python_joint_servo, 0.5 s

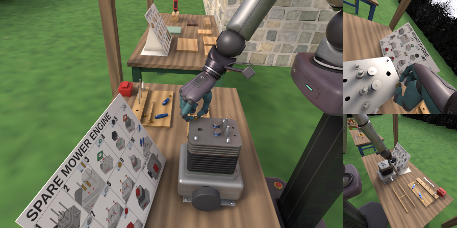R joints -21 36 -12 121 -61 -23 42, 481 140 217, 0 -1 -100, 81 59 -1, 6, tips 17 32 107, 18 63 108, 7 43 74, -10 40 66, -21 39 60. Torso joints 785. Base. Camera 527 687 628, 4 -81 -59, -100 -6 3
arm.servo_j([-0.370, 0.629, -0.214, 2.112, -1.062, -0.407, 0.735])
arm.gripper.move(0.006)
arm.move_thumb(0.017, 0.032, 0.107)
arm.move_index(0.018, 0.063, 0.108)
arm.move_middle(0.007, 0.043, 0.074)
arm.move_ring(-0.010, 0.040, 0.066)
arm.move_little(-0.021, 0.039, 0.060)
torso.move(0.785)
base.move(0.000, 0.000, 0.000)

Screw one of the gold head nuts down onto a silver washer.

arm.servo_j([-0.239, 0.769, -0.225, 1.787, -2.040, -0.931, 0.789])
arm.move_index(0.018, 0.062, 0.108)
arm.move_middle(0.007, 0.044, 0.074)
arm.move_ring(-0.010, 0.040, 0.065)
arm.move_little(-0.021, 0.039, 0.059)
torso.move(0.784)
